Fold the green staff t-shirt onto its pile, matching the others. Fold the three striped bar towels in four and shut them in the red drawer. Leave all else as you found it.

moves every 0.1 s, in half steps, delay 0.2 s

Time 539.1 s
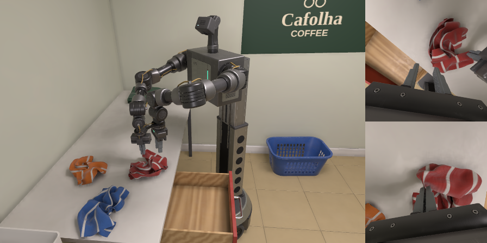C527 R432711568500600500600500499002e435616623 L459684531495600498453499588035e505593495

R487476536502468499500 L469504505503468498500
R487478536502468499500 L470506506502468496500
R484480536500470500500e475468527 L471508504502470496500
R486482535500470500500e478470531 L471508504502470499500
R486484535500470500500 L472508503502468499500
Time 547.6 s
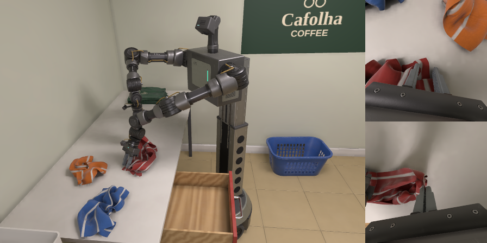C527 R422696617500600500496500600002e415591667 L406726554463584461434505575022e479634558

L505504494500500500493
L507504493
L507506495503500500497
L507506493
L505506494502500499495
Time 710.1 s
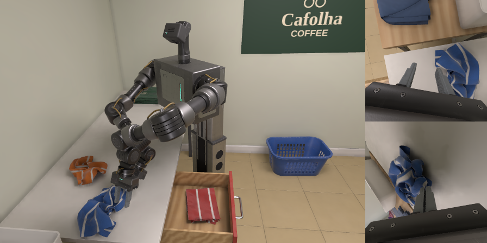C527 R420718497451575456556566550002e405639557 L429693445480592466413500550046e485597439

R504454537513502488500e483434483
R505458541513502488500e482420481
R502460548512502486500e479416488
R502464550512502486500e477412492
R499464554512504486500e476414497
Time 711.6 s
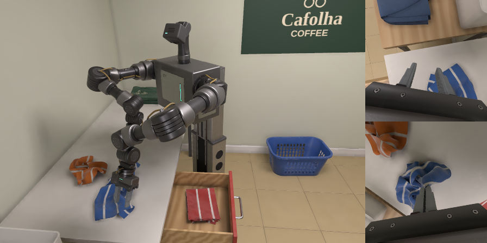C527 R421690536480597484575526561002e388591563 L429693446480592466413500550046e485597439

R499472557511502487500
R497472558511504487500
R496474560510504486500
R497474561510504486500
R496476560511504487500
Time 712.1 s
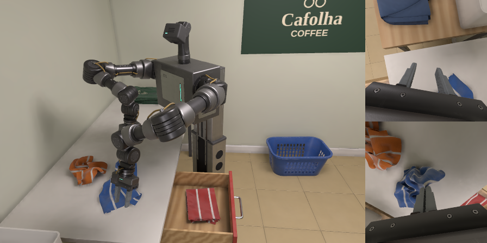C527 R420684549490599492579513560002e379585576 L429693445480592466413500550046e485597439

R497478554511504487500
R498482546509502489500
R498486536507502493500
R499490526504502495500
R500494514
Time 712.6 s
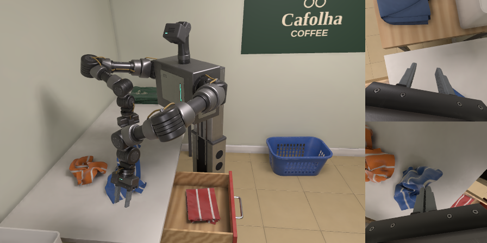C527 R419679561499600499581501559002e373582588 L429693446480592466413500550046e485597439

R501498504502500499500
hold
hold
hold
hold
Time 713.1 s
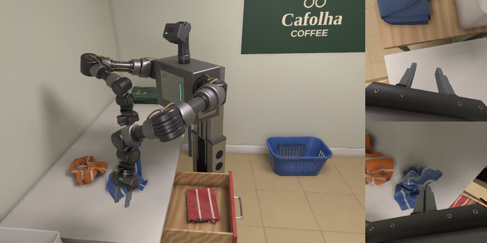C527 R419678563500600500581500559002e373581590 L429693445480592466413500550046e485597439

hold
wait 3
L499500513502496499500
L496502530506490498500
L495502548508484497500
L493502559510480497500
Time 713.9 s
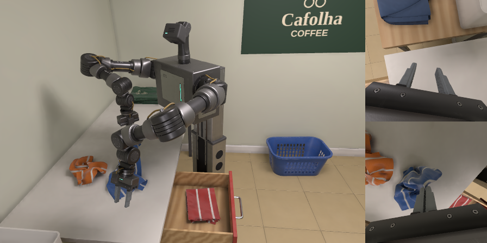C527 R419678563500600500581500559002e373581590 L429694447481592467413500548046e483597440

L491502570512478496500
L490504576514476495500e456500534
L490504576514476495500e449490542
L490504576514476495500e453488541
L490504576514476495500e457496540
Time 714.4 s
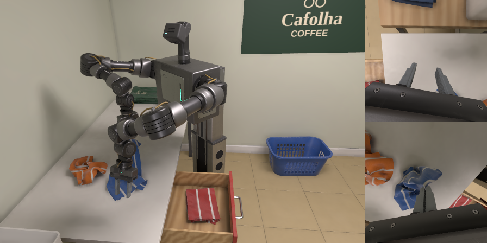C527 R419678563500600500581500559002e373581590 L427694463489596473405498532046e472598448

L490504576514476495500e462504537
L490502569512478496500e467498533
L491502560510480497500e472492530
L495504545508484497500e477494526
L496502532506490498500
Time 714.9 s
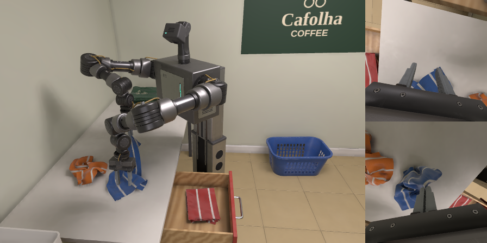C527 R419678563500600500581500559002e373581590 L424695483498599483401499510046e463597458

L497500517
L500500507
hold
hold
hold
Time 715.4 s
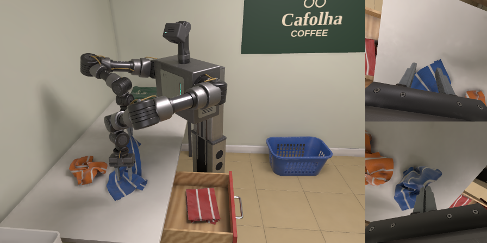C527 R419678563500600500581500559002e373581590 L424696487499599486400500506046e461597460

R494488495 L500500500
R487472489e504468512
R482454481
R478444476
R476434473
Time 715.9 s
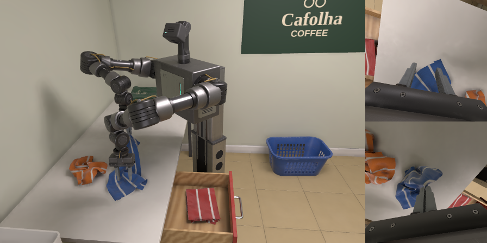C527 R417672560500600500581500559002e373576592 L424696487499599486400500506046e461597460

R473428473
R476424473
R479424473
R487424475e521444519
R491424477e524444517
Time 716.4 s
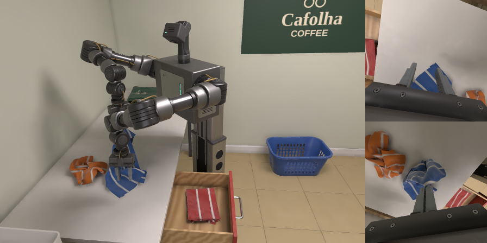C527 R411656554500600500581500559002e376563598 L424696487499599486400500506046e461597460

R495422479498500501500e528444515
R498422480498500504500 L500498500500498500500
R497422482498500504500 L500500500
R496420481e538442515
R497420482497500502500e546434519
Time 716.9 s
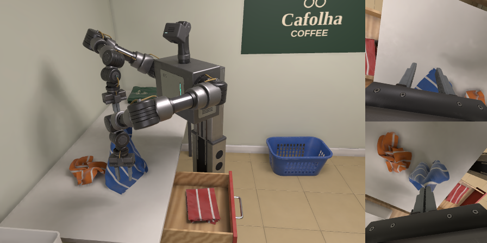C527 R409634549498600499581502559002e382549602 L424696487499599486400500505046e461597460

R497420482498500504500e546438516
R498420484498500504500e540450515
R500418486e541454513
R498418487498500504500e552446517
R498420487e556446517
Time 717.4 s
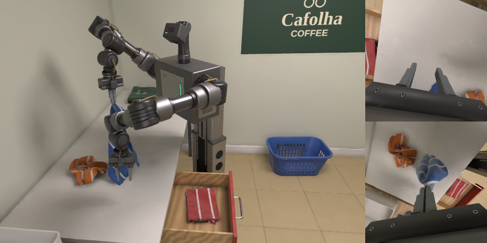C527 R409614544496600497581505559002e393535606 L424696487499599486400500505046e461597460

R500424490498500504500e552454514
R501432492e540466511
R501450494
R500466497498500501500
R499482498
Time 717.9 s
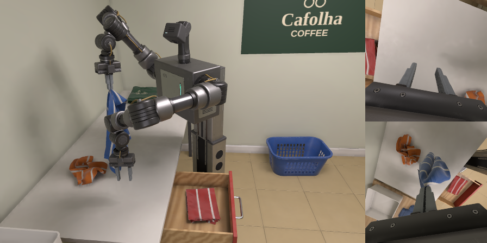C527 R409598542494600495581508558002e404525609 L424696487499599486400500505046e461597460

R498492501
hold
hold
hold
hold
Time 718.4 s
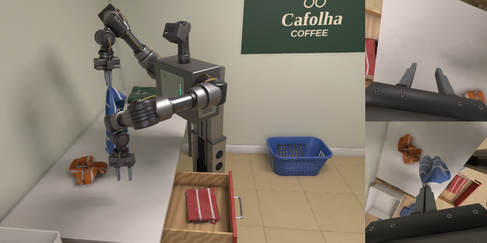C527 R409596542493600495581509558002e406524610 L424696487499599486400500505046e461597460

hold
hold
hold
hold
hold
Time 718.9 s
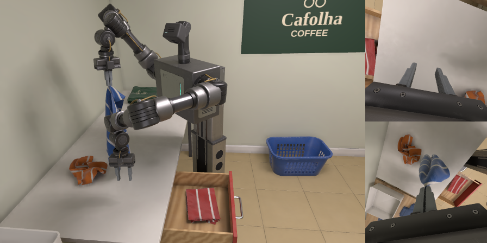C527 R409596542493600495581509558002e406524610 L424696487499599486400500505046e461597460

hold
hold
hold
hold
hold
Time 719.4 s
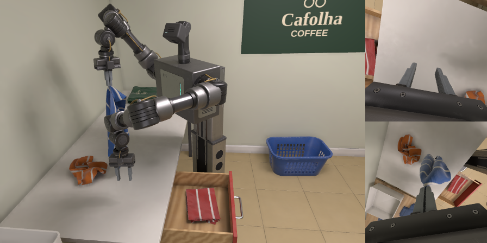C527 R409596542493600495581509558002e406524610 L424696487499599486400500505046e461597460

hold
hold
hold
hold
hold
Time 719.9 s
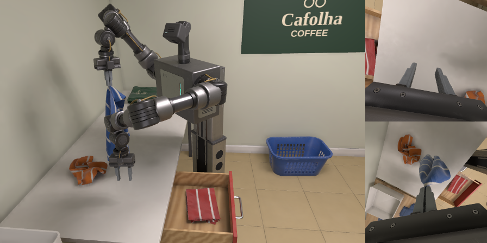C527 R409596542493600495581509558002e406524610 L424696487499599486400500505046e461597460

hold
hold
hold
hold
hold
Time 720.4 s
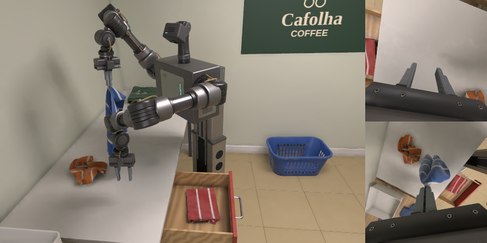C527 R409596542493600495581509558002e406524610 L424696487499599486400500505046e461597460

hold
hold
hold
hold
hold
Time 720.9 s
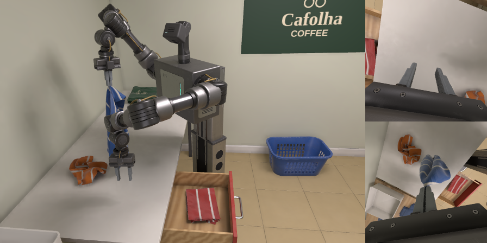C527 R409596542493600495581509558002e406524610 L424696487499599486400500505046e461597460

hold
hold
hold
hold
hold
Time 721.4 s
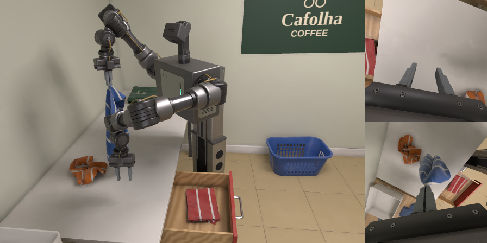C527 R409596542493600495581509558002e406524610 L424696487499599486400500505046e461597460

hold
hold
hold
hold
hold
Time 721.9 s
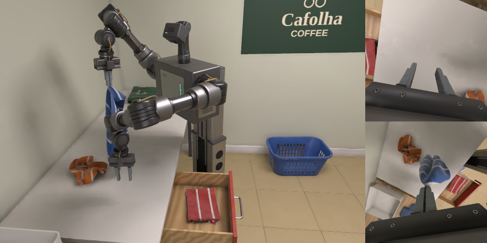C527 R409596542493600495581509558002e406524610 L424696487499599486400500505046e461597460

hold
hold
hold
hold
hold
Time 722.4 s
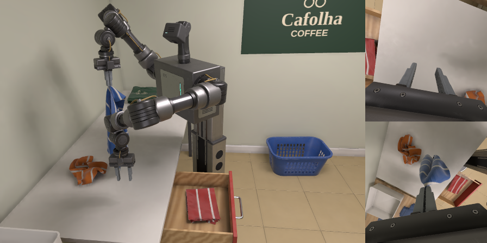C527 R409596542493600495581509558002e406524610 L424696487499599486400500505046e461597460

hold
hold
hold
hold
hold
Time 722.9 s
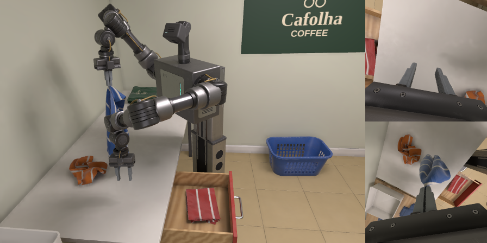C527 R409596542493600495581509558002e406524610 L424696487499599486400500505046e461597460

hold
hold
hold
hold
L503500505500508500500
L506500508498514501500
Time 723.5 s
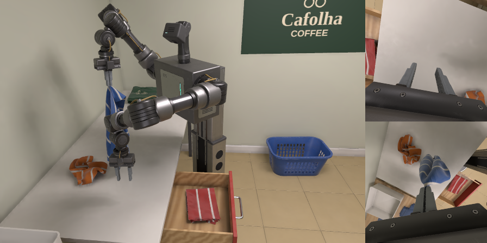C527 R409596542493600495581509558002e406524610 L424696487499599486400500505046e461597460

L509500513497522502500
L509498516495528503503
L511498519495534503500
L512500521493534505505
L512500521493536505500
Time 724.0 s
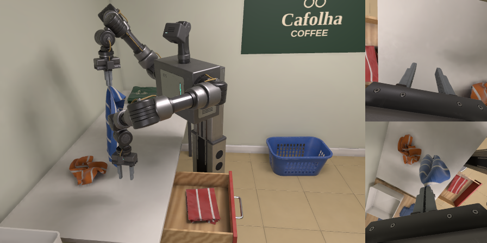C527 R409596542493600495581509558002e406524610 L426696490494599484403499525046e461596460

L512500521493538505507
L512500521495538503500
L512500521495536503508e496494505
L510500520495536503500e496494505
L508500519493536505500e496494505
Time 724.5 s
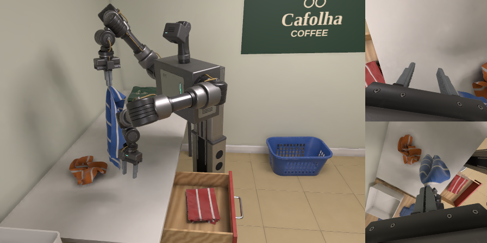C527 R409596542493600495581509558002e406524610 L429696495485597482416497554054e460595462

L509500516493536505500e496500505
L508500514493536505503e500500500
L505500514495536503500e502498499
L505500511495536503500
L504500509495536503500
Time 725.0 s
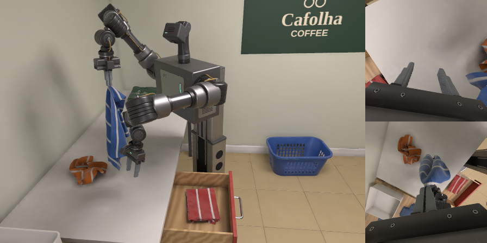C527 R409596542493600495581509558002e406524610 L430696500475596484439498580057e459594463

L502500506495536506500
L499500506496536508500
L501500504499536508503
L498500504501534512500
L498502504505534514500
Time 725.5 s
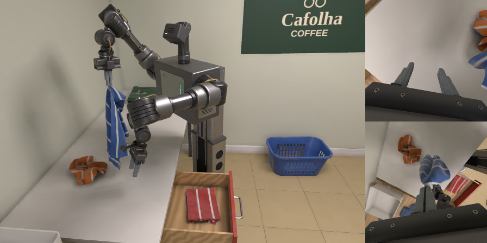C527 R408596542493600495581509558002e406524610 L431696501467594489465499593057e462596459

L496502505506534515500
L498500504506534515500
L499500506506534515500e567534442
L497500507507534517500
L497500507506534518500
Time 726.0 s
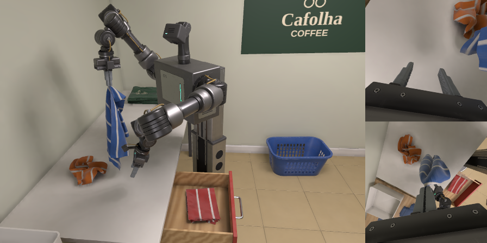C527 R409596542493600495581509558002e406524610 L430696502454589504494492600060e476603446

L499502506504532517500
L499500506504534517500
L497500507507534517500
L499502506507534517500
L500502507506534515500e552524480
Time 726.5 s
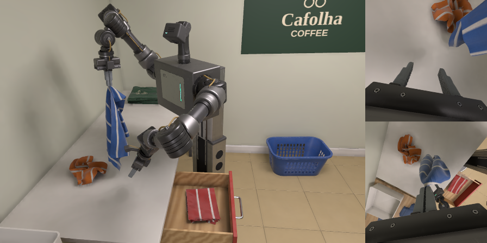C527 R409596542493600495581509559002e406524610 L429696504446581522524489597060e493613436

L500502507504534517500
L499500506506534518500
L502502506506534518500
L502502506504534517500
L502504506506534515500
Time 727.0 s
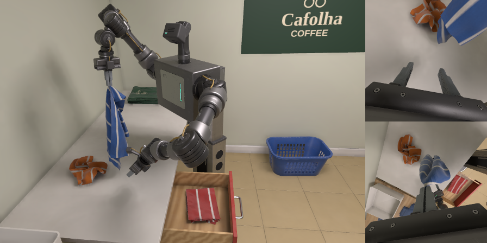C527 R409596542493600495581509558002e406524610 L430697505445572542552490585060e505619432

L502502506506534515500
L502502506506534515500
R500500500 L503504505504532517500e498502501
L503504505505530514500
L502502503504526512500
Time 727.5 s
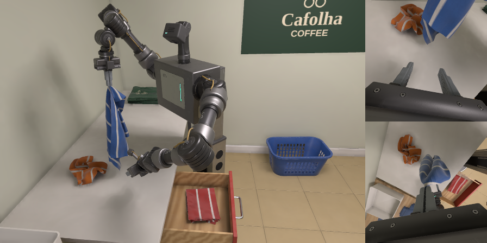C527 R409596542493600495581509558002e406524610 L430698507452562562577496564060e507622432

L502502503504520509500
L502502503503514508500
hold
hold
hold
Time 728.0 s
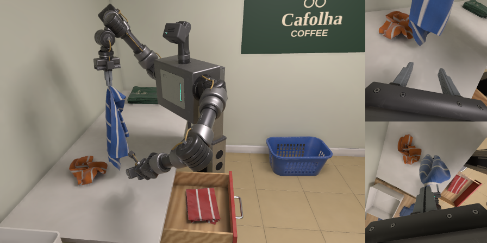C527 R409596542493600495581509558002e406524610 L431698507457557570585500553060e506622432

L498484501504500502500
L497466502508500504500
L495444503513500508500
L496430505515500511500
L497424507518500512500
L496428505518500512500
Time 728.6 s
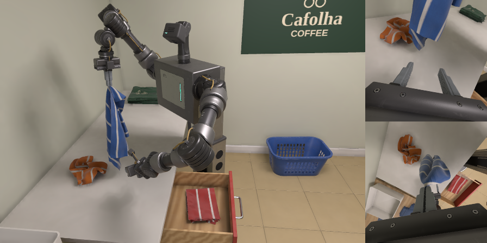C527 R408596542493600495581509558002e406524610 L430690508455551573585500553060e510620431

L498444504514500510500
L498462501509500506500
L498480501505500504500
L498492501
hold
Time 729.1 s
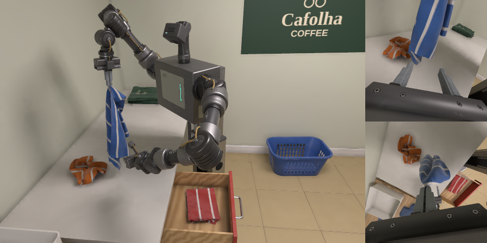C527 R409596542493600495581509558002e406524610 L429676509451539578585500553060e515619429

hold
R500500500500496500500
R500500500500494500500 L500500500502502499500
R500500500502490499500 L502502499
R500500500502486499500
R500500500502482499500 L502504499501502502500
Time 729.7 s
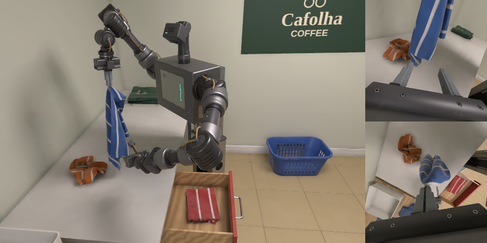C527 R409596542493600495579509561002e406524610 L429676509451538579585500552060e514619429

R501498502501482502500
R501498502501482502500 L503502500
R501500502502482499500 L503502500500502500497
R500500500502482499500 L502504499
R500500500502482499500 L500504497500502500500
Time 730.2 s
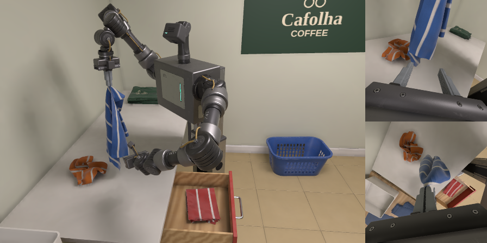C527 R409596542494600495568508573002e406524610 L430677509452537580586500551060e515620429

R500500500502480499500 L502504499501502502500
R500500500502480499500
R500500500500482500500 L502502499501502502500
R501498502501482502500 L502500499
R501498502501482502500 L502502499502502499500
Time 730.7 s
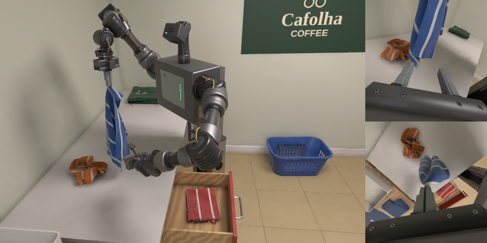C527 R408596542496600496557506582002e406524610 L430678508453536581587500550057e515620430

R500500500502482499500 L502502499502502499500
R500500500502482499500e506496501 L503504498
R500500500502482499500 L502504499501502502500
R500498500500480500500 L502502499
R503500500500480500500 L502502499500504500497
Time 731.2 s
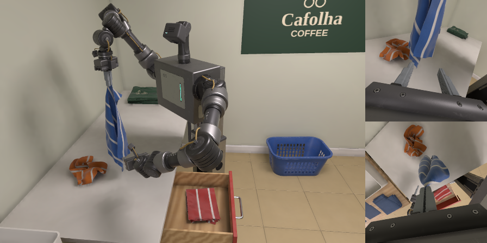C527 R408596542497600496543505590002e407523610 L431678508455535582587500549057e515621430

R501500502500482500500 L502502499
R501500502503482500500 L502502499501502502500
R500498500503482500500 L502502499501502502500
R502498499502482499500 L502502499
R500500500500482500500 L502502499500502500500
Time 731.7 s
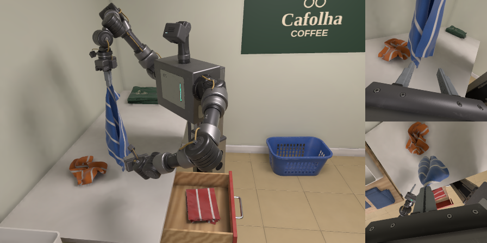C527 R409596542497600497528504596002e408523610 L431679508456534583588500547054e514621430

R498500501500482500500 L502504499
R498500501502482499500 L502504499503502500500
R500500500502482499500
R502500499503480500500 L502502499501502502500
R502498499501480502500 L502502499500502500497
